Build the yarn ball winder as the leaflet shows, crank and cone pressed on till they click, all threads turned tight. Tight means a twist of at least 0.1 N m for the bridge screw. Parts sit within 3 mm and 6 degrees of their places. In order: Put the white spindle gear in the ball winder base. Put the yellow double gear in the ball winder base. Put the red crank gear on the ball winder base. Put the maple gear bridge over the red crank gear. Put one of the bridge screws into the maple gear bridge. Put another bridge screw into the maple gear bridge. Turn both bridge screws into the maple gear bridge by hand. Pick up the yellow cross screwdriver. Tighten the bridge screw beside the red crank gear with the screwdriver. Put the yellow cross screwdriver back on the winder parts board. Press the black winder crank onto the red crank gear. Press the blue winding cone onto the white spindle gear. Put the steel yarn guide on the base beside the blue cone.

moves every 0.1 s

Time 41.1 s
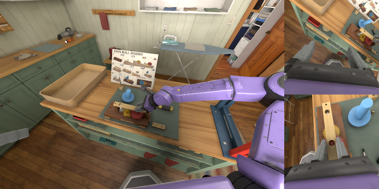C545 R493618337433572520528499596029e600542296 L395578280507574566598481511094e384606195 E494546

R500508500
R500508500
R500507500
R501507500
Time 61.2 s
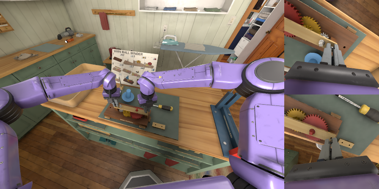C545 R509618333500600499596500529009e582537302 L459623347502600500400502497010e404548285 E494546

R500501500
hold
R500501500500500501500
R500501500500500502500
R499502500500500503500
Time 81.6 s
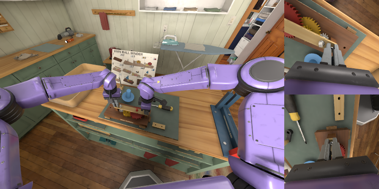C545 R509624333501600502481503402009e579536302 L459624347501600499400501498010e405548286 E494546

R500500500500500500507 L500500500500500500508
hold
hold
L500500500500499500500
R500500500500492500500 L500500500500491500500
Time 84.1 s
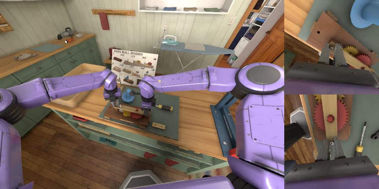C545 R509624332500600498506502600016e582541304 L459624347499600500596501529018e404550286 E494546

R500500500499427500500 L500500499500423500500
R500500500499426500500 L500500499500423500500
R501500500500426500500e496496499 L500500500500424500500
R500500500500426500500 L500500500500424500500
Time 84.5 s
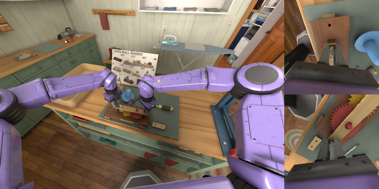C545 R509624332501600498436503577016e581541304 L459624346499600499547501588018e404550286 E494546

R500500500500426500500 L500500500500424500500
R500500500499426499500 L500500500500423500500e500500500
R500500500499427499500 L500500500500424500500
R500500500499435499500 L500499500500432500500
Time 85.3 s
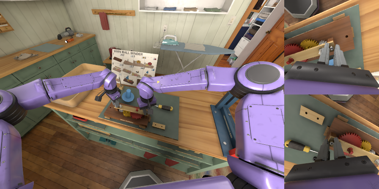C545 R509624333503600501406503465016e581540304 L459624347500600499429501570018e404551286 E494546

hold
R500500500500499500500
R500500500500500500483 L500500500500500500483
hold
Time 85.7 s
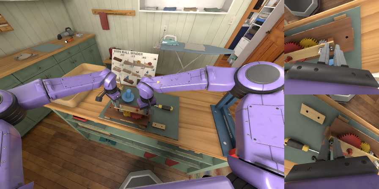C545 R509624333503600501407503462010e581540304 L459624347500600499427501568015e404551286 E494546

hold
hold
L500500500500501500500
R500500500500508500500 L500500500500509500500
R500500500500519500500 L500500500500520500500
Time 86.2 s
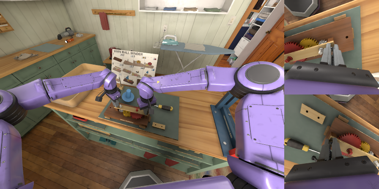C545 R509624333503600501407503463009e581540304 L459624347501600499428501569010e404551286 E494546

R500500500500537500500 L500500500500538500500
R500500499500552500500 L500500500500554500500
R500500499500564500500 L500500500500566500500
R500500499500570500500 L500500500500573500500
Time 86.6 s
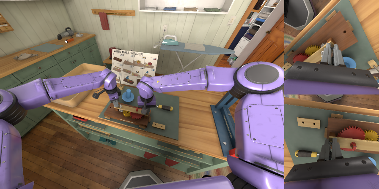C545 R509624333503600500400503506009e581541304 L459624347500600499466501594010e404551286 E494546

R500500499500572500500 L500500500500575500500
R500500499501573500500 L500500500500576500500
R500500499501573500500 L500500500500576500500
R500500499501574500500e501498499 L500500500500577500500
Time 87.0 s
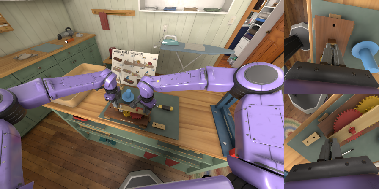C545 R509624333502600498431503572009e581541304 L459624347499600499541501591010e404550286 E494546

R500500499500574500500 L500500500500577500500
R500500499500574500500 L500500500500577500500
R499500499500574500500 L500500500500577500500
R499500499501573500500 L500500500500577500500
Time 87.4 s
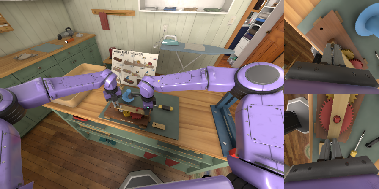C545 R509624333500600497500503600009e582541304 L459624347499600500594501535010e405549286 E494546

R499500499501573500500 L500500500500577500500
R499500499501573500500 L500500500500577500500
R499500499500574500500e500497498 L500500500500576500500
R499500500500574501500 L500500500500576500500
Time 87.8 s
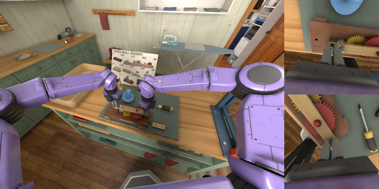C545 R508624333498600498568502573009e582541304 L458624346499600500591501458010e405549286 E494546

R499500500500574501500 L500500500500576500500
R499500500501574501500 L500500500500577500500
R499500500501574500500 L500500500500577499500
R499500500500574500500 L500500500500577499500
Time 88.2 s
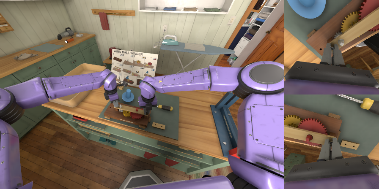C545 R508624333498600500600502506009e582540303 L458624347500600501535501406010e404548286 E494546

R499500500500573500500 L500500500500576499500
R499500500501573501500 L500500500500576500500
R500500500501573501500e496494498 L500500500500576500500
R500500500501574501500 L500500500500577500500
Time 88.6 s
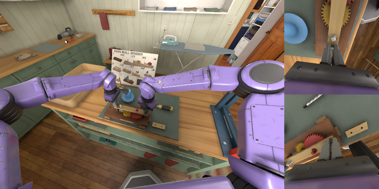C545 R509624333499600501577502436009e582539303 L459624347501600501458501409010e404548285 E494546

R500500500501574500500 L500500500500577500500
R500500500501573500500 L500500500500576500500
R500500500501565500500 L500500500500568500500
R500500500501554500500 L500500500500557500500
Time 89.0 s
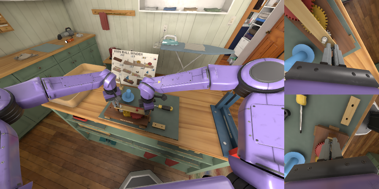C545 R509624333500600502514502401009e580537302 L459624347501600500407501464010e404548285 E494546

R500500500501537500500 L500500500500539500500
R500500500501522500500
hold
hold
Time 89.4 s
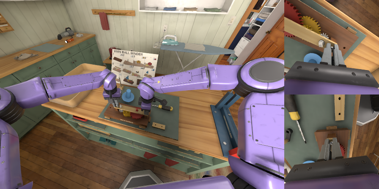C545 R509624333500600502482502402009e580537302 L459624347501600500400501497010e405548286 E494546

hold
hold
R500500500500500500510 L500500500500500500510
R500500500500500500508 L500500500500500500508
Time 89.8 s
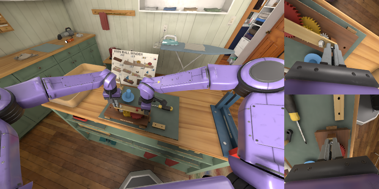C545 R509624333500600502481502402015e580537302 L459624347501600500400501497018e405548286 E494546

R500501500
hold
R500500501500499500500
R500500501500491500500 L500500500500491500500
R500500501500480500500 L500500500500480500500
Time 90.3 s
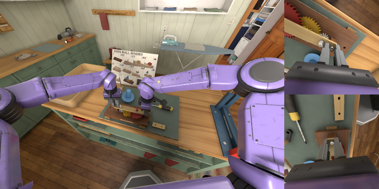C545 R509624333500600502482502402017e580537302 L459624347501600500400501496018e405548286 E494546

R500500500500464500500 L500500500500462500500
R500500499500448500500 L500500500500446500500
R500500499500436500500 L500500500500433500500
R500501500500430500500 L500500500500427500500
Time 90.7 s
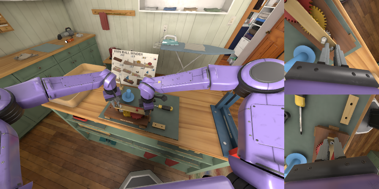C545 R509624333499600502525502403017e581538302 L459624347501600500412501453018e404548286 E494546

R499501500500428500500 L500500500500424500500
R499501500500427500500 L500500500500424500500
R500501500500426500500 L500500500500424500500
R500500500500426500500 L500500500500424500500
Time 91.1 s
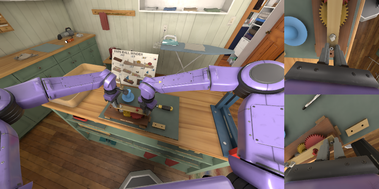C545 R508624333498600501584503446017e582539303 L459624347501600501470501404018e404549286 E494546

R501500500500426500500 L501500501500423500500
R501500500500427500500 L501500501500423500500
R500500500500426500500 L500500500500423500500
R500500499500426500500 L500500500500424500500
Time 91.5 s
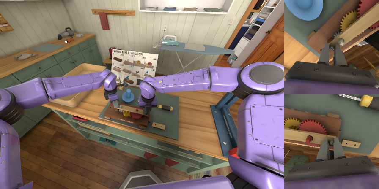C545 R508624333497600500598503519017e583540303 L459624347500600501547501412018e404549286 E494546

R500500499500426500500 L500500500500424500500
R500500499499426500500 L500500500500423500500
R500500500499427500500 L500500500500423501500
R500500500499427500500 L500500499500423501500
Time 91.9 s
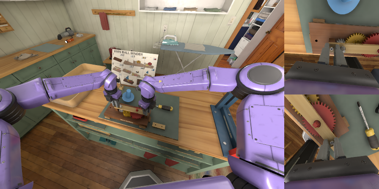C545 R508624332498600498558503581017e582541304 L459624347500600500596501471018e404549286 E494546

R500500500500427500500 L500500499500423501500
R500500500500426500500 L500500499500423500500
R500501500500426500500 L500500500500424500500
R500501500499426500500 L500500500500424500500
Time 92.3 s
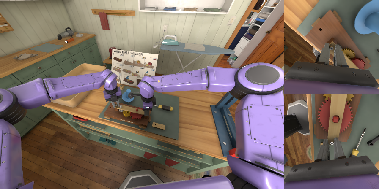C545 R509624332500600498487502599017e582541304 L459624347499600500588501547018e404550286 E494546

R501501500499426500500e496497500 L500500500500424500500e501500500
R501501500499426500500 L500500500500423500500
R500501500499426500500 L499500500500423500500
R500500499499426500500 L500500500500423500500
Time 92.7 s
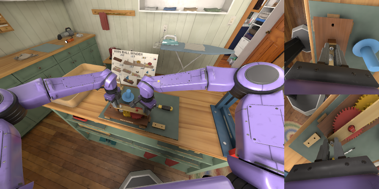C545 R509624333501600498422502563017e581541304 L459624347499600499529501596018e404550286 E494546

R500501500500426499500 L500500500500423500500
R500501500500427499500 L500500500500424500500
R500501500500435500500 L500500500500432500500
R499501500500446500500 L499500500500444500500
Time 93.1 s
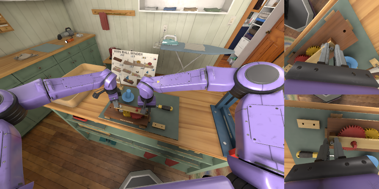C545 R509624333502600500400502494017e581541304 L459624347500600499454501589018e404551286 E494546

R500501500499463500500 L500500500500462500500
L500500500500478500500
hold
R501501500500497499500
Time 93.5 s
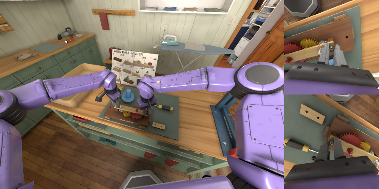C545 R509624333502600501407502463017e581541304 L459624347500600499427501569018e403551286 E494546

hold
R500501499500500499483 L500500499500500500483
hold
hold
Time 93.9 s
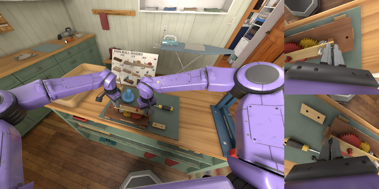C545 R509624333503600501408503462009e581541304 L459624347501600499427501568010e403551286 E494546

hold
R501501500500501500500 L500500500500501500500
R501501500500509500500 L500500500500509500500
R501501499500520500500 L500500500500520500500
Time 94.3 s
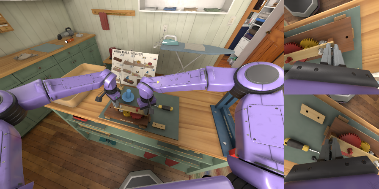C545 R509624333503600501407503464009e581541304 L459624346501600499429501571010e403551286 E494546

R501501499500538500500 L500500500500538500500
R501501499500553500500 L500500500500554500500
R500501499500565500500 L500500500500567500500
R500501499500571500500 L500500500500573500500
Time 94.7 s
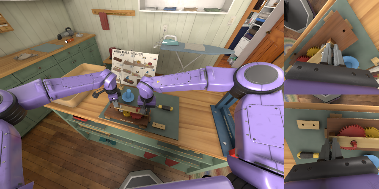C545 R509624333503600499401503514009e581541304 L459624346500600499475501597010e404551286 E494546

R500501499500574500500 L500500500500575500500
R500501499501574500500e501499499 L500500500500576500500
R500501499501575500500 L500500500500576500500
R500501499501575500500 L500500500500577500500
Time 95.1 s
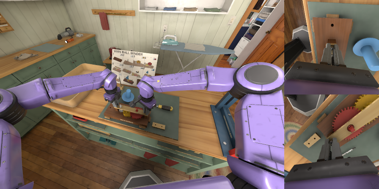C545 R509624333502600498437503578009e581541304 L458624347500600499550501587010e404550286 E494546

R499501499500575500500 L500500500500577501500
R499501499500575500500 L500500500500577501500
R499501499500575500500 L500500500500577501500
R499501499500575500500 L500500500500577500500
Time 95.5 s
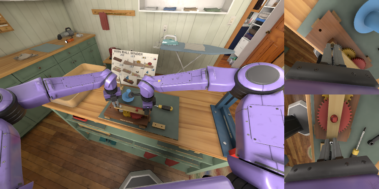C545 R509624333500600497508503600009e582541304 L458624347499600500597501526010e404549286 E494546

R499501499501575500500e502497498 L500500500500577500500
R499501499501575500500 L500500500500577500500
R499501500501575500500 L500500500500577500500
R499501500500575500500 L500500500500576500500
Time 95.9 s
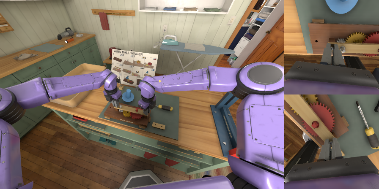C545 R509624333498600499574502567009e582541303 L459624347499600501586501449010e405549286 E494546

R499501500500575501500 L500500500500576500500
R499501500501575501500 L500501500500576500500
R499501500501575501500 L500501500500577500500
R499501501500575500500e498495498 L500501500500577500500
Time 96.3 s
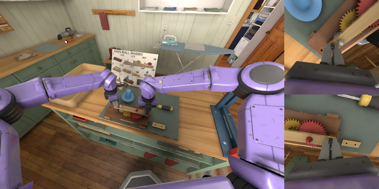C545 R508624333498600501600502498009e583540303 L459624347500600501526501403010e404548286 E494546

R499501501500575500500 L500501500500577500500
R499501501500575500500 L500501500500577500500
R500501501501575500500 L500501500500577500500
R500501501501575500500 L500501500500577500500
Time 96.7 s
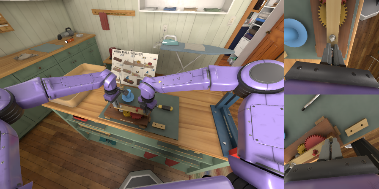C545 R509624333499600501571502430009e581539303 L459624347500600501449501414010e404548286 E494546

R500501501501575500500 L500501500500576500500
R500501501501574500500 L500501500500576500500
R500501501501566500500 L500501500500568500500
R500501501501555500500 L500501500500557500500
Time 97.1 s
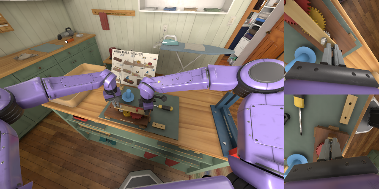C545 R509624333500600502507502400009e581538303 L459624347501600500404501472010e405548286 E494546

R500501501501538500500 L500501500500538500500
R500501501501523500500 L500501501500522500500
hold
hold
